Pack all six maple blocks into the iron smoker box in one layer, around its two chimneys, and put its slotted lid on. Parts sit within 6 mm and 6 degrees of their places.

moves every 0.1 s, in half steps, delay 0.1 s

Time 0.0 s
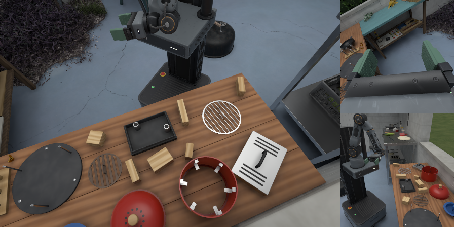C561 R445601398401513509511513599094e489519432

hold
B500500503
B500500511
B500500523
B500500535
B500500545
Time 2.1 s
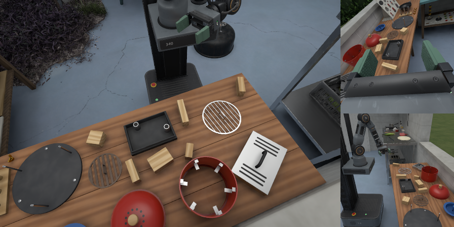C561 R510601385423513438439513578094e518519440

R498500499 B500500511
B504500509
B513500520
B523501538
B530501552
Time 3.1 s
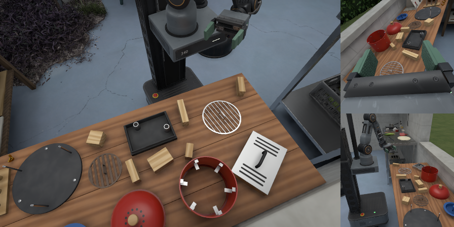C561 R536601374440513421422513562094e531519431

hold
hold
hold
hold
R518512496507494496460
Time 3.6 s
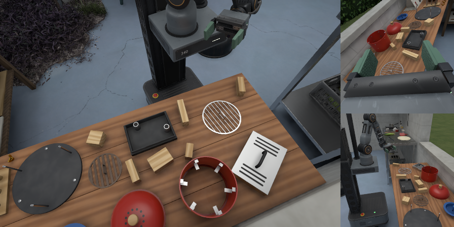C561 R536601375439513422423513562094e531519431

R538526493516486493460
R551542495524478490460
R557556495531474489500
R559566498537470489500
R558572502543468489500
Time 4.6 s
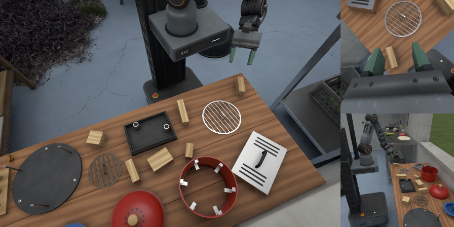C561 R565634376487572432402500519049e538523427

R540578512540478495500
R525564503530486496500
R511546494520494497500
R503524494510498499500
hold
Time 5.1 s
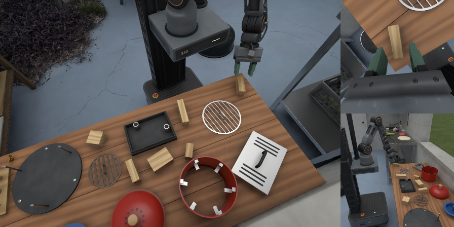C561 R571649377496586450400500507047e545528420

hold
hold
hold
R500506492500498500500
R503512483
R503518480
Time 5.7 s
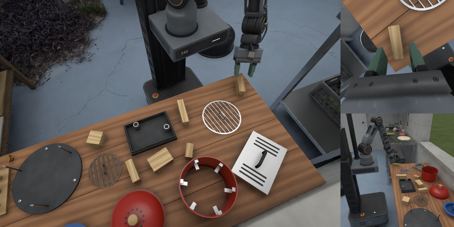C561 R571650376497587450400500506047e545529418

R502524479
R500528480
R500530483500500500471
R499522487
R499512493
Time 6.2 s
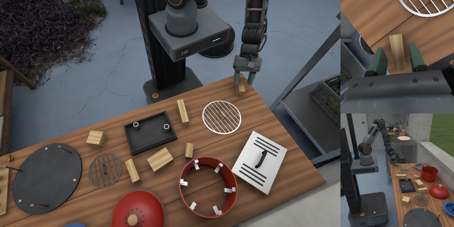C561 R572657371496587450400500506047e550534412

R500504497
hold
hold
R500500500
hold
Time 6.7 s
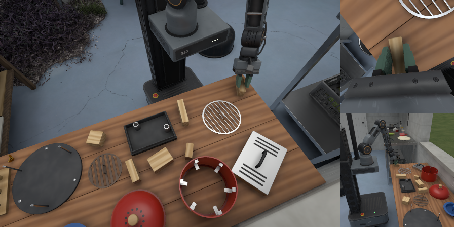C561 R571658369496587450400500506026e550536411

hold
R497478497499500499490
R492456491497504497500
R469444474494512497500
R444446454493524499500
R423458439494532500500
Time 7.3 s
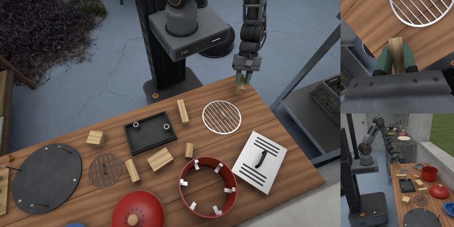C561 R565647364493585447401502516025e541529413

R409470433496536501500
R403478430497540503500
R402484431499542504500
R400490433500542506500
R399494434503542506500
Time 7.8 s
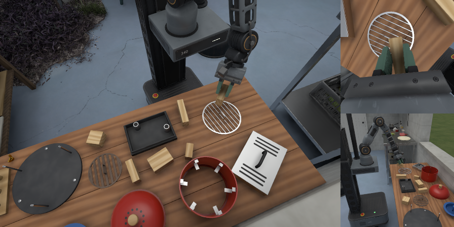C561 R538642345472584453414500551025e529528405

R399496437504542504500
R400500438503540503500
R397502438501538501500
R399504440501538499500
R399506443503536497500
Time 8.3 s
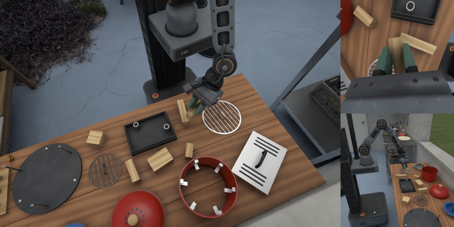C561 R509642328457585469439498579025e519533393

R400508444501534496500
R403510447500530497500
R411510453499526499500
R434512464497520497500
R454510476499512499500
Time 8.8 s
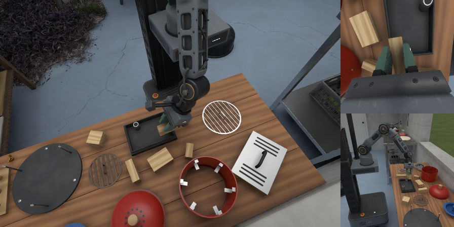C561 R486644315453586481461499592025e509540385

R476506487500506500500
hold
hold
hold
hold
R497504497
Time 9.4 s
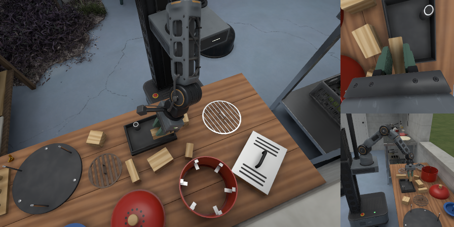C561 R481645313453586483465499594025e506543382

R494508494499498499500
R493510496
R494510497500498500500
R497514497
R499518499
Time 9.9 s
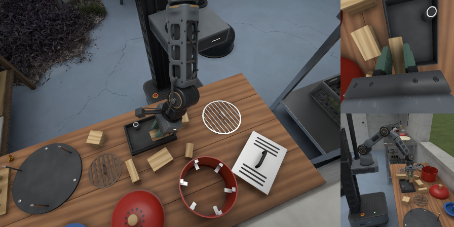C561 R480647312453587482463500593025e505544381

R500520500
R500522500
R503522500
R504524501
R503522503
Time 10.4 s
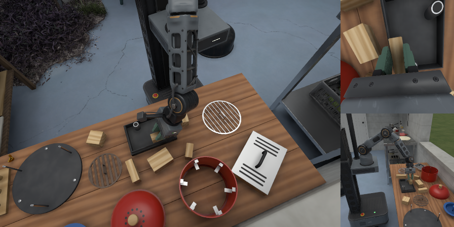C561 R480653312453587482463500593025e505548378

R501518501
R501512501
hold
hold
R500500500
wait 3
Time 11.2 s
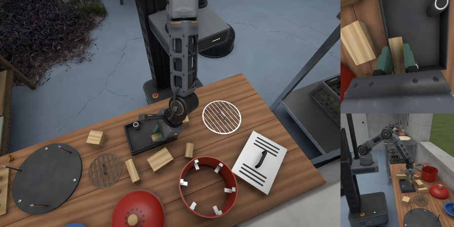C561 R480656312453586482463500593025e505550377

R500500500500500500510
R500500500500500500509
hold
hold
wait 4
R500482500
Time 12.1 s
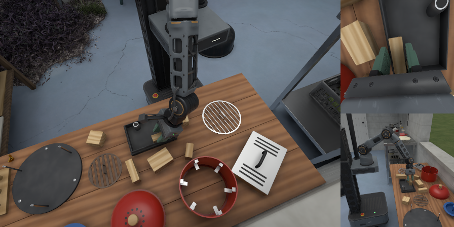C561 R480656312453586482463500593034e505550377

R501462499500498500500
R516454493500482497500
R531458486500464494513
R544472482500452494500
R550486479500448494500
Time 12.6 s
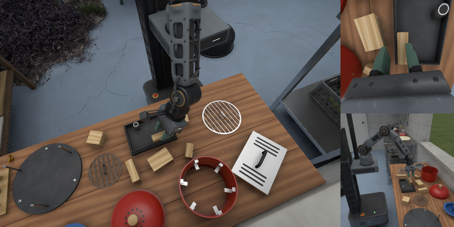C561 R487646310461588471442501582040e506542382

R551496481501448496500
R551502481503446497500
R552506482500446500500
R550510482497448500500
R551512483497450500500
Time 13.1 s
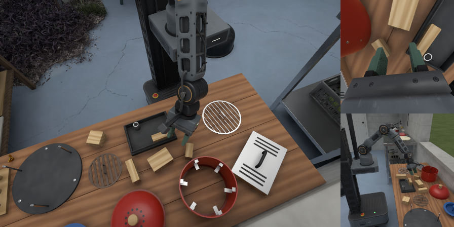C561 R501647304480588457410501543047e509541383

R548514483496456501500
R538514485496466501500
R527512487499476501500
R514508494500486500500
R504504499
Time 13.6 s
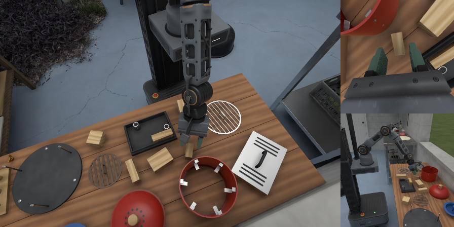C561 R510650301493587451401500515047e511544381

hold
hold
R496504493
R493510487
R492516483
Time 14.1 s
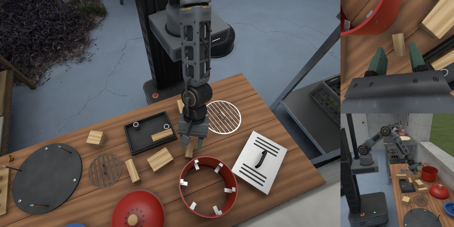C561 R509651299493587451401500515047e510545380

R494520483
R494522483
R496526484499500501471
R497520489
R501512493500500500500
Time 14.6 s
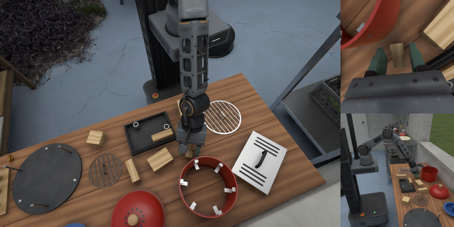C561 R508657295492586450401500515047e510550376

R500504497
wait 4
R500500500500500500490
hold
hold
R500478500497498500500
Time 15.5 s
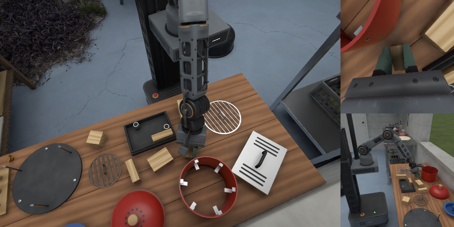C561 R508658295492587450401500515025e510552375

R497456503496494501500
R489442517493484504500
R477436531490474507500
R461442552490468507500
R450458569493466507500
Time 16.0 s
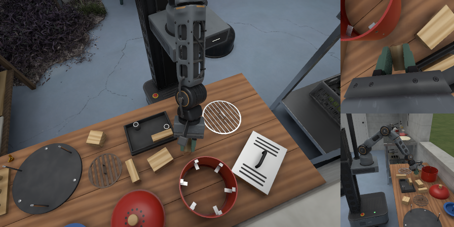C561 R506646298496583445400497504025e507542382

R446478576500466503500
R446494579506466500500
R444506586510468496500
R448512582513474493500
R460518562513482496500
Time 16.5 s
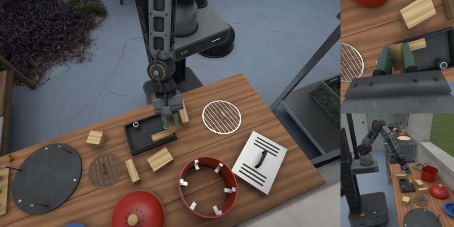C561 R489640321513584447405496470025e494531396

R471518542510490496500
R484512524
hold
R500500500501500501500
R500500497
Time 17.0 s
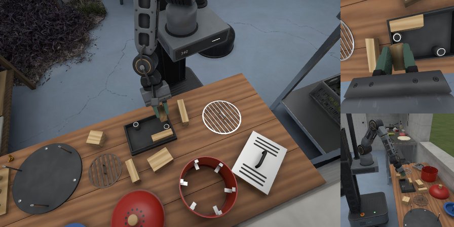C561 R484644329519586453407500464025e491531397

hold
hold
hold
R500506500
R501512501
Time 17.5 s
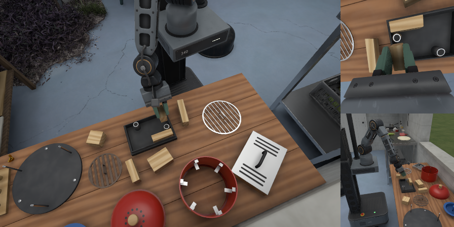C561 R484644329518587453407500464025e491531397

R501516501
R500518500
R500522500
R499526501
R500530500
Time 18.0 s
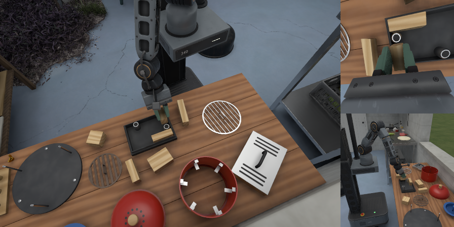C561 R484650329518587453407500463025e489534393

R501530501
R504526501
R503522503
R500512500
hold
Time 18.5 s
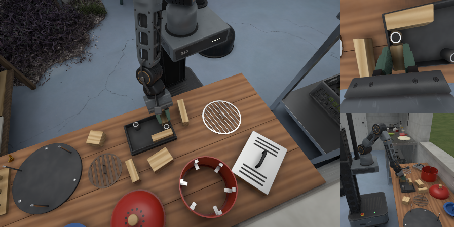C561 R484657329518587453407500464025e488538389

hold
hold
R500500500500500500510
R500500500500500500509
hold
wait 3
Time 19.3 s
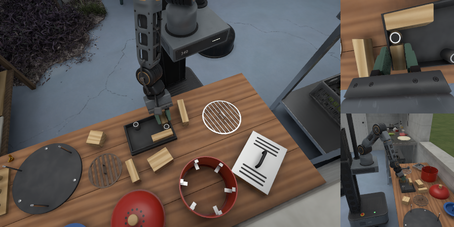C561 R484657329518586453407500464034e488538389

hold
hold
R500476500
R506454503499502501500
R530450519497512500500
R556458534497520500513
